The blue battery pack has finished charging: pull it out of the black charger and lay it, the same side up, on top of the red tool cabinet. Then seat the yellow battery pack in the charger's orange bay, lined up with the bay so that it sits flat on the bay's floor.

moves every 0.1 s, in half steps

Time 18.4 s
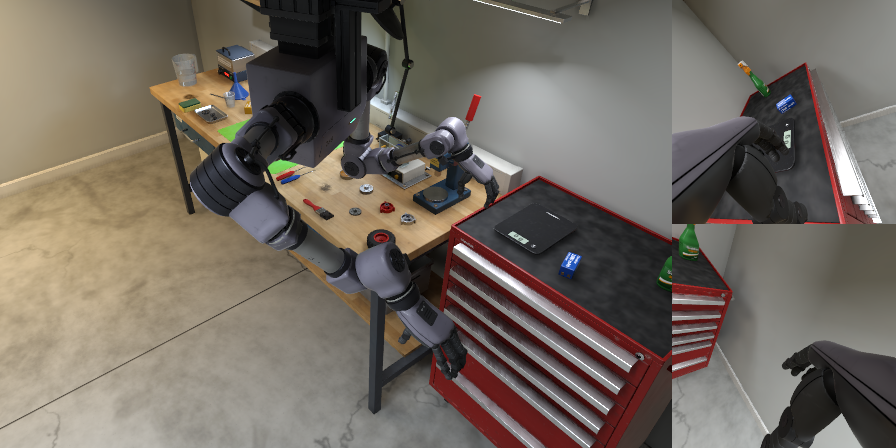C539 R536713417500600500588500453096t515488623i526605624m505606625r484606622l460602603e450614422 L593735577500600500412500547064t515493624i524414625m505414625r486413621l464414610e509723614

B432494550
B432494550
B434495548
B441496543
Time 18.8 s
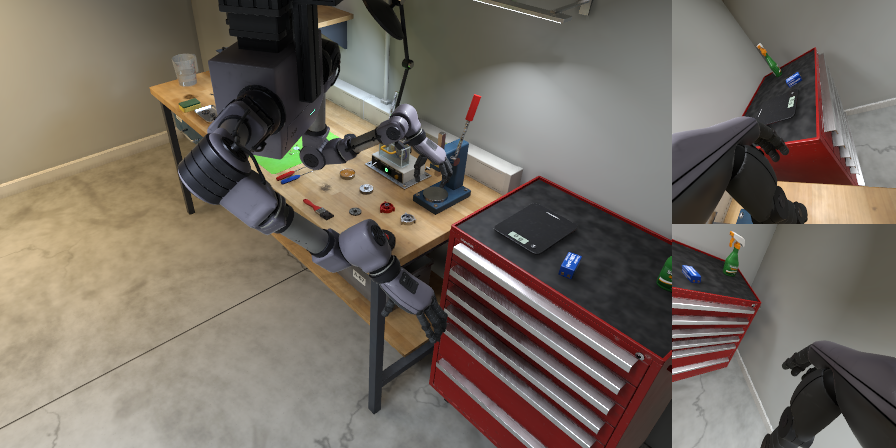C539 R530713437500600500594500466096t515488623i526605624m505606625r484606622l460602603e444614430 L563735604500600500406500534064t515493624i524414625m505414625r486413621l464414610e475723629

B447496539
B456497532
B467498525
B479499516
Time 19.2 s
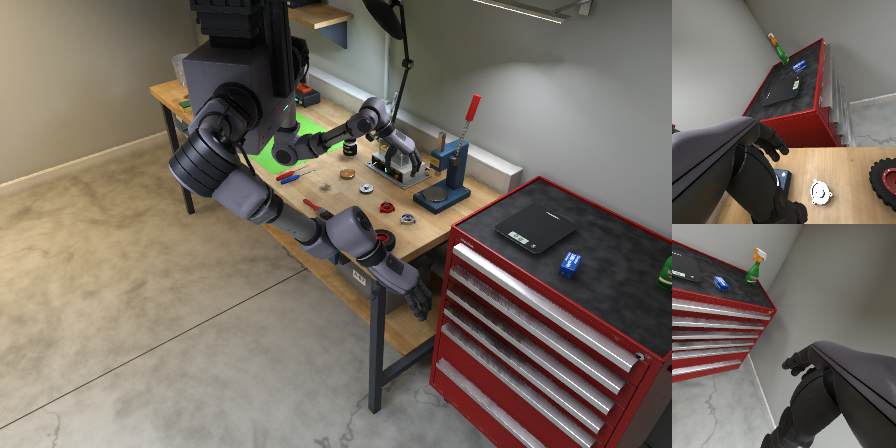C539 R524713449500600500597500474096t515488623i526605624m505606625r484606622l460602603e439614436 L544735618500600500403500526064t515493624i524414625m505414625r486413621l464414610e451723636

B491500508
B496504506
B496511513
B491520525
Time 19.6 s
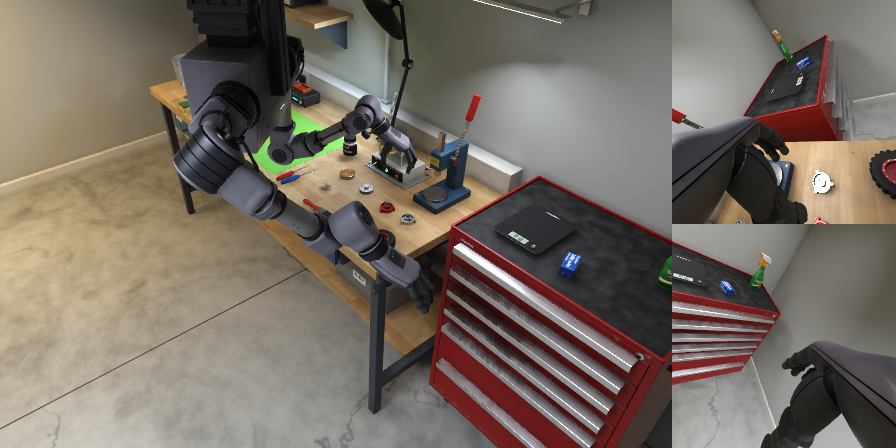C539 R527712455500600500597500477096t515488623i526605624m505606625r484606622l460602603e440614438 L541735624500600500403500523064t515493624i524414625m505414625r486413621l464414610e447723639

B486528538
B481536548
B477542556
B473549564
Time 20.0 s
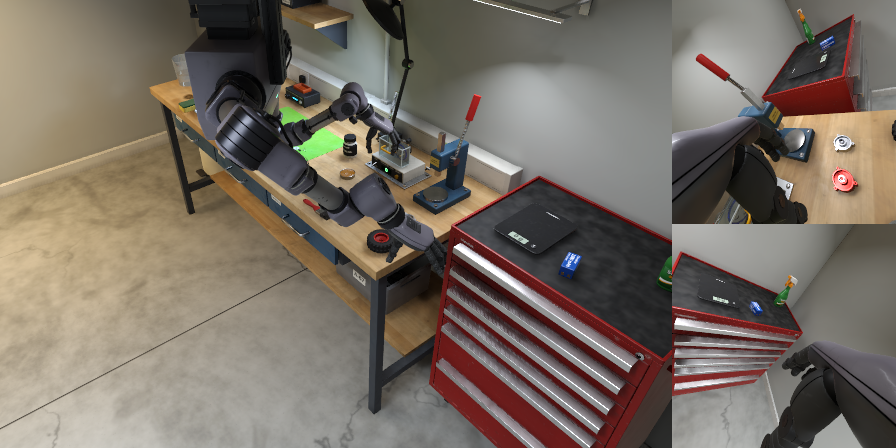C539 R537712481500600500599500488096t515488623i526605624m505606625r484606622l460602603e454614455 L531735651500600500401500511064t515493624i524414625m505414625r486413621l464414610e435723655

B471553571
B468557577
B466560582
B465563584
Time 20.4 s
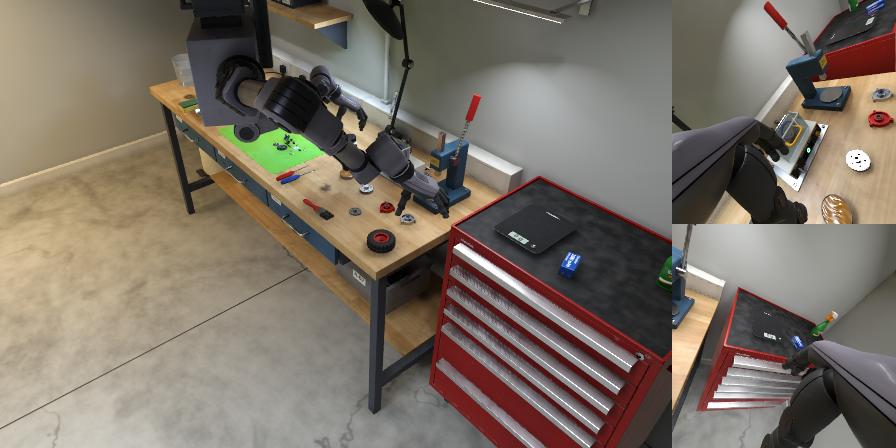C539 R548712538500600500599500513096t515488623i526605624m505606625r484606622l460602603e472614488 L501735701500600500401500487064t515493624i524414625m505414625r486413621l464414610e411723679

B465563586
B465562584
B465561584
B468558577
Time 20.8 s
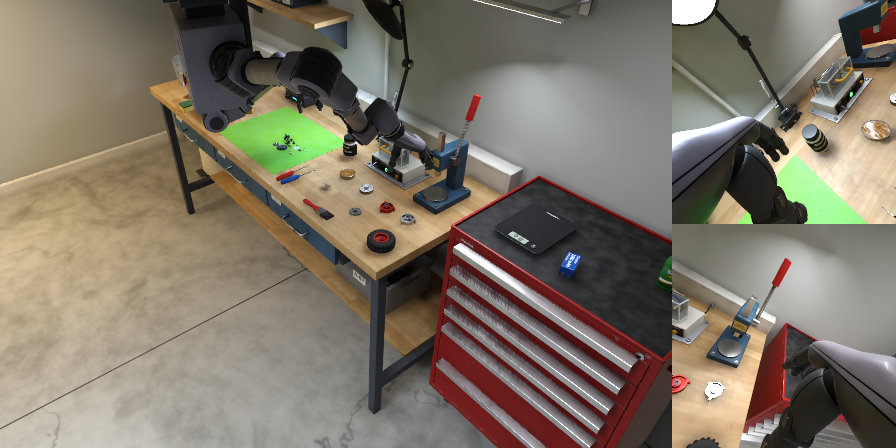C539 R545713595500600499593500536096t515488623i526605624m505606625r484606622l460602603e483614528 L461735742500600500407500464064t515493624i524414625m505414625r486413621l464414610e378723700

B469556575
B473550568
B476545561
B480538551
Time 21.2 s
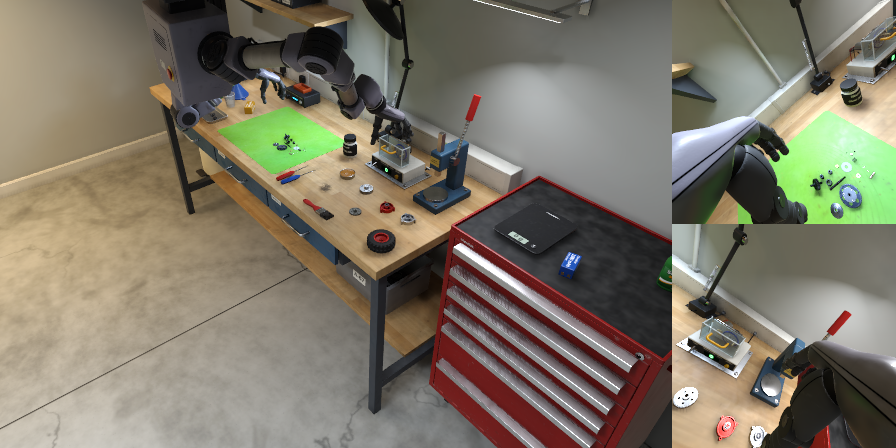C539 R533712638500600499585500553096t515488623i526605624m505606625r484606622l460602603e485614562 L422735767500600500415500447064t515493624i524414625m505414625r486413621l464414610e348723710

B483532542
B488524532
B492516521
B497507510
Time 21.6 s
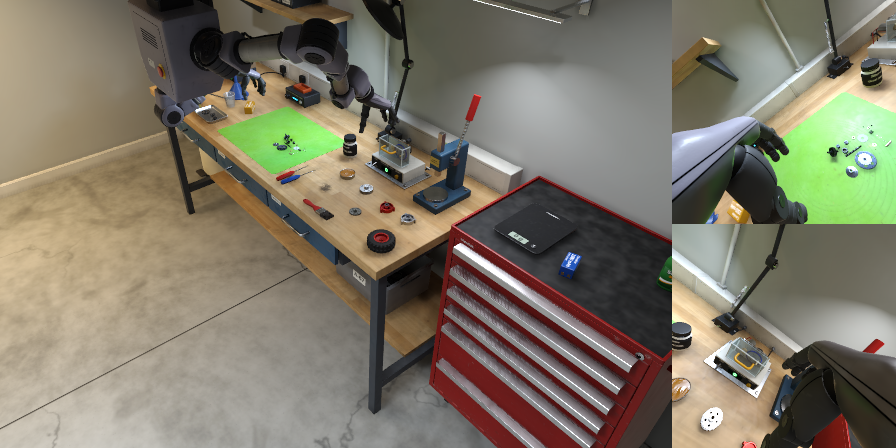C539 R525713656500600500580500560096t515488623i526605624m505606625r484606622l460602603e483614579 L404735775500600500420500440064t515493624i524414625m505414625r486413621l464414610e332723712

B505501506
B519497509
B534496516
B548495523
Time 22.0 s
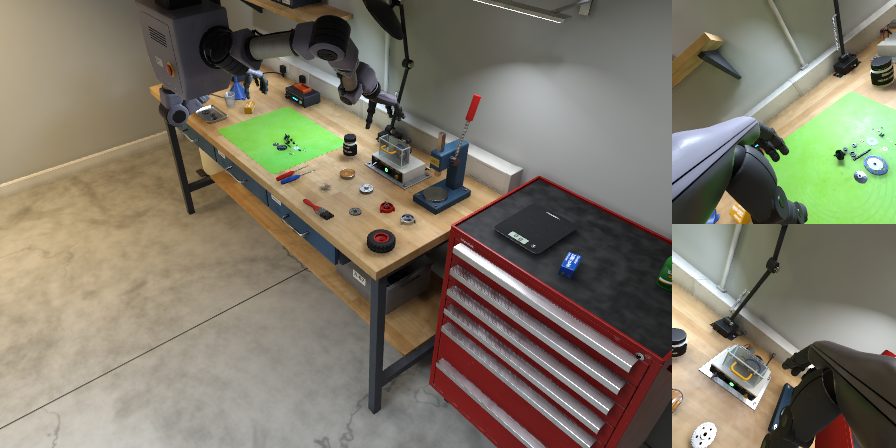C539 R533713665500600500578500562096t515488623i526605624m505606625r484606622l460602603e490615586 L408735780500600500422500437064t515493624i524414625m505414625r486413621l464414610e336723715

B557494528
B561493530
B561493530
B555494527
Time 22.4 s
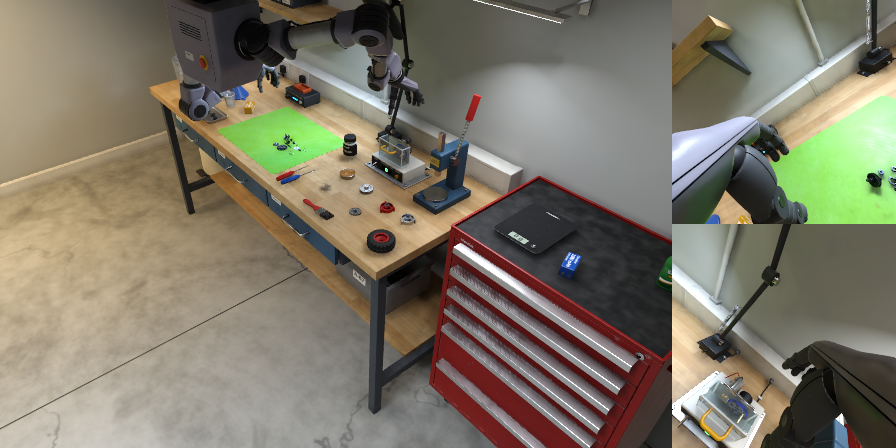C539 R552712689500600500573500568096t515488623i526605624m505606625r484606622l460602603e517614609 L418735794500600500427500432064t515493624i524414625m505414625r486413621l464414610e353723724

B545495523
B532496516
B516498508
hold
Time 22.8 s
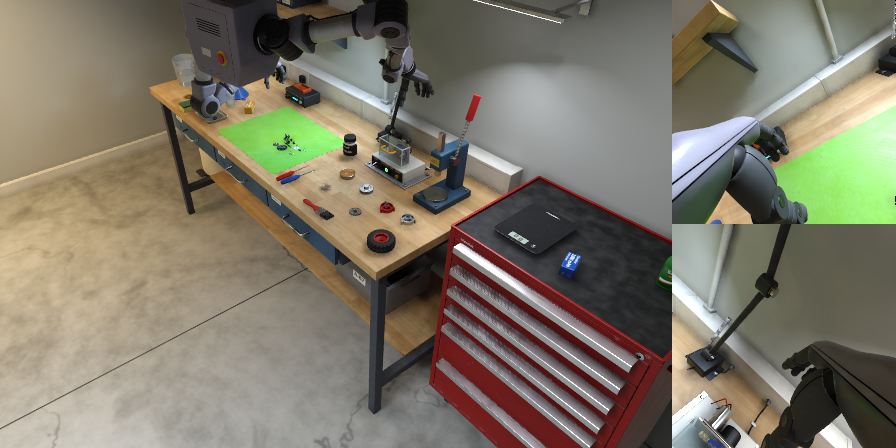C539 R563712706500600500570500572096t515488623i526605624m505606625r484606622l460602603e532614623 L424735804500600500430500428064t515493624i524414625m505414625r486413621l464414610e362723731

hold
hold
hold
hold
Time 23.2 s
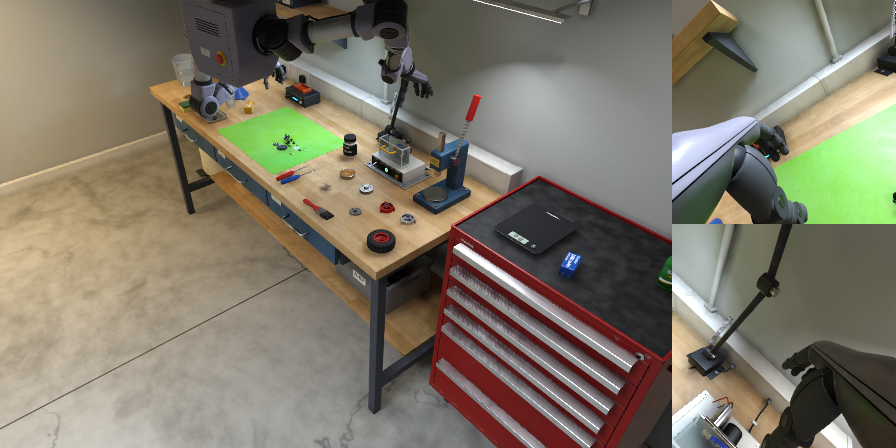C539 R562713705500600500570500572096t515488623i526605624m505606625r484606622l460602603e532614623 L424735804500600500430500428064t515493624i524414625m505414625r486413621l464414610e362723731

L491508511500486500500
L479516523500468500500
L468526536500450500500
L463532545500438500500
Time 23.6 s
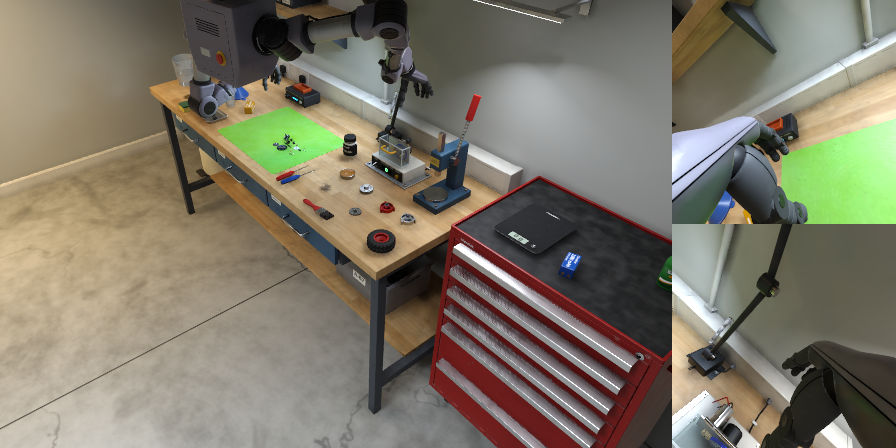C539 R562713705500600500570500572096t515488623i526605624m505606625r484606622l460602603e532614623 L420738808500600500446500416064t515493624i524414625m505414625r486413621l464414610e361723730

L457536551500432500500
L457534553502432500500
L455534553502430502500
L455534551500428502500
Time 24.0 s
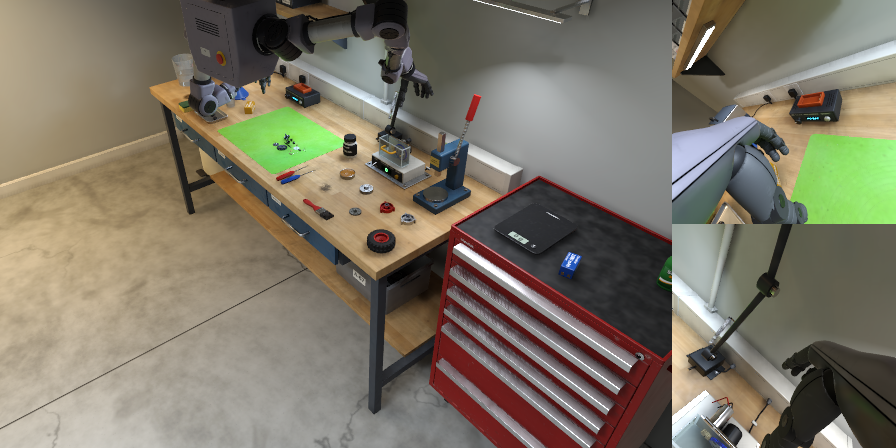C539 R562713705500600500570500572096t515488623i526605624m505606625r484606622l460602603e532614623 L410746820500600500497500400064t515493624i524414625m505414625r486413621l464414610e361723733

L457534551500428502500
L455532553500428502500
L459530551502430502500
L457530551502428502500
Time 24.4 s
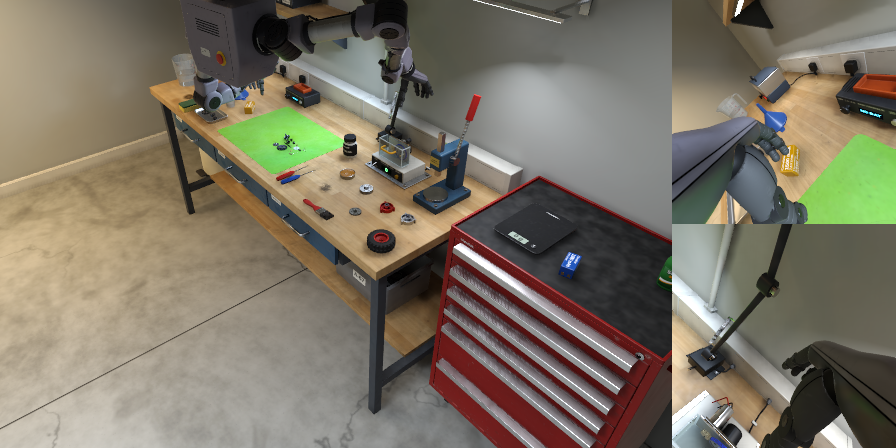C539 R562713705500600500570500572096t515488623i526605624m505606625r484606622l460602603e532615623 L402753830500600500546500411064t515493624i524414625m505414625r486413621l464414610e364723743

L459528549500430500500
L459526549500428500500
L459526549500428502500
L461530547500432502500
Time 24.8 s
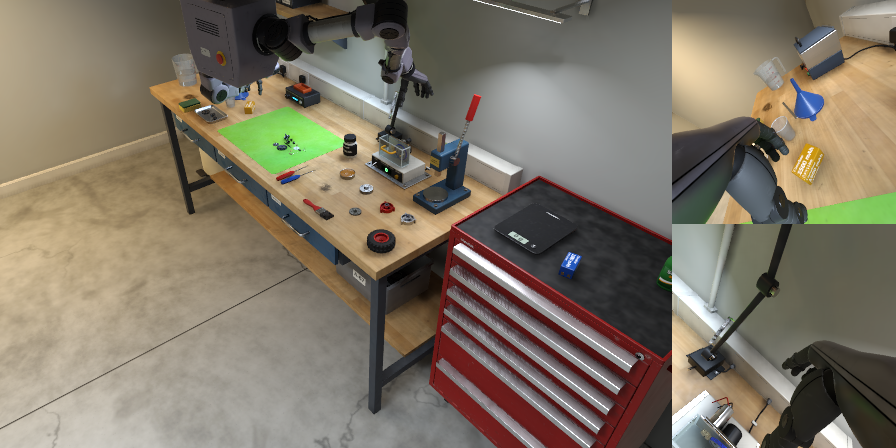C539 R562713705500600500570500572096t515488623i526605624m505606625r484606622l460602603e532615623 L393759840500600500584500446064t515493624i524414625m505414625r486413621l464414610e368721756

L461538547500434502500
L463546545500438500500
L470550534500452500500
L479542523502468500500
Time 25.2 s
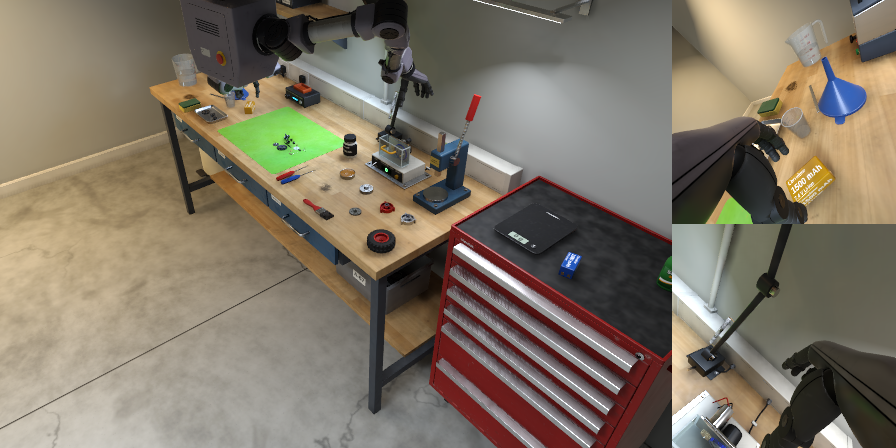C539 R562713705500600500570500572096t515488623i526605624m505606625r484606622l460602603e532615623 L386768848500600500598500481064t515493624i524414625m505414625r486413621l464414610e374716769

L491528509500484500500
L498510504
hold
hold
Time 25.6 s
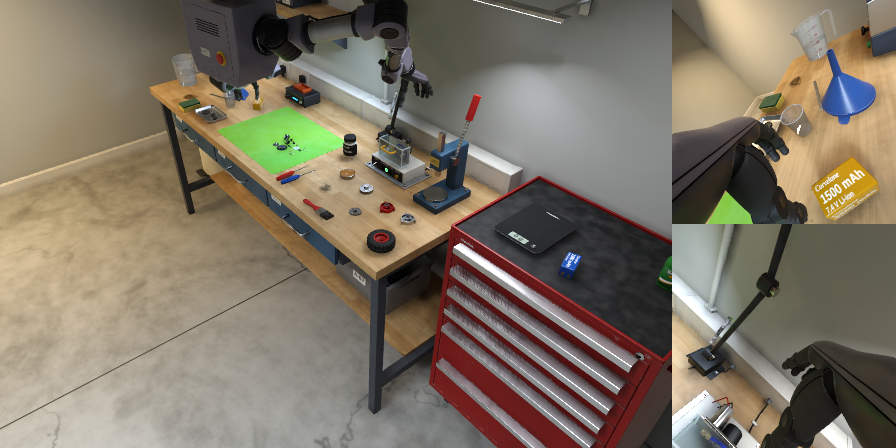C539 R562713705500600500570500572096t515488623i526605624m505606625r484606622l460602603e532614623 L385770849500600500599499486064t515493624i524414625m505414625r486413621l464414610e376715771

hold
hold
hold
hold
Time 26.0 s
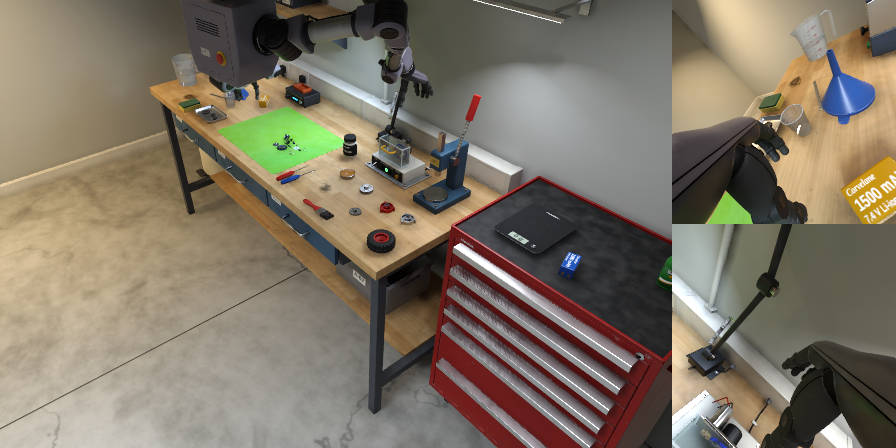C539 R562713705500600500570500572096t515488623i526605624m505606625r484606622l460602603e532614623 L385770849500600500599499486064t515493624i524414625m505414625r486413621l464414610e376715771

hold
L513500517t500496500i500503500m500504500r500504500l501503500
L528502534t500495500i500502500m500501500r500505500l501505500
L544502553502502500500t501481498i499510499m500505499
